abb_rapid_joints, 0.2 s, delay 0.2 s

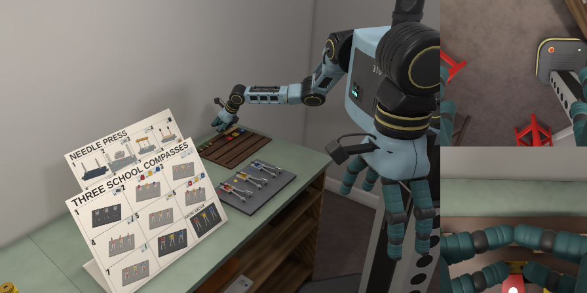R joints -4 38 22 73 24 -58 115, 412 -651 51, 33 -38 -87, -76 -65 0, 0, tips 19 -6 109, 19 7 108, -19 16 110, -19 -12 110. L joints 20 120 -6 105 -59 97 -80, 352 447 469, 0 0 -100, 0 -100 0, 112, tips 19 66 131, 19 -66 131, -19 -66 131, -19 66 131. Torso joints 794. Base. Camera 622 794 814, -12 -85 -51, -98 17 -5
T_ROB_R: MoveAbsJ [-4.4,37.5,22.4,72.9,24.1,-57.8,115.2], vmax, fine, tool0;
T_ROB_R: g_MoveTo 0.0;
T_ROB_R: Set_thumb [18.7,-6.1,108.6];
T_ROB_R: Set_index [18.6,7.0,108.5];
T_ROB_R: Set_middle [-18.6,15.8,109.8];
T_ROB_R: Set_ring [-18.6,-11.5,109.5];
T_ROB_L: MoveAbsJ [20.0,119.8,-6.2,104.9,-58.6,97.2,-80.1], vmax, fine, tool0;
T_ROB_L: g_MoveTo 111.7;
T_ROB_L: Set_thumb [18.6,66.1,131.1];
T_ROB_L: Set_index [18.6,-66.1,131.0];
T_ROB_L: Set_middle [-18.6,-66.1,131.0];
T_ROB_L: Set_ring [-18.6,66.1,131.0];
Set_torso [793.6];
Set_base [0.0,0.0,0.0];

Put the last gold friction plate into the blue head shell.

T_ROB_R: MoveAbsJ [-17.6,28.7,23.0,97.7,14.9,-66.5,127.6], vmax, fine, tool0;
T_ROB_R: g_MoveTo 0.3;
T_ROB_R: Set_thumb [18.7,-4.8,108.3];
T_ROB_R: Set_index [18.6,5.6,107.4];
T_ROB_R: Set_middle [-18.6,11.8,108.0];
T_ROB_R: Set_ring [-18.6,-7.8,107.5];
T_ROB_L: MoveAbsJ [19.9,119.8,-6.0,104.8,-58.5,97.2,-80.1], vmax, fine, tool0;
Set_base [0.0,0.1,0.0];
